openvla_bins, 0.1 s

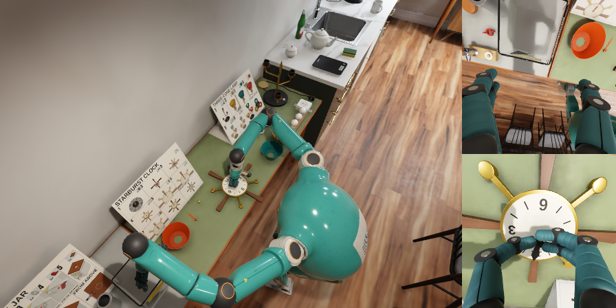R 27 154 1446, 0 61 79, -37 73 -57, 3, tips 0 -13 130, 12 3 128, -12 11 132. L -278 407 955, 0 60 80, 39 -73 56, 126, tips 0 75 145, 12 -74 147, -12 -74 147. Base. Camera 1298, 0 -60 -80

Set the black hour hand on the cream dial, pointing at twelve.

128 128 129 128 128 128 0 128 128 128 128 128 128 128 128 128 128 128 128 128 128 128 255 128 128 128 128 128 128 128 128 128 128 128 128
